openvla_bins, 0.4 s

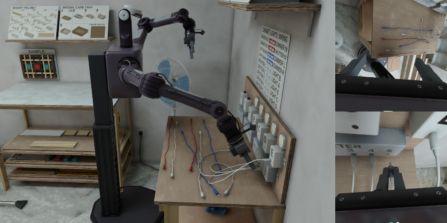R 356 230 1212, 53 85 5, -6 9 -99, 11. L 163 -381 1903, 10 99 -14, -3 -13 -99, 110. Base. Camera 1622, -1 -93 -37

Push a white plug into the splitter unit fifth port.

135 148 129 128 128 128 1 128 128 128 128 128 128 255 128 128 128
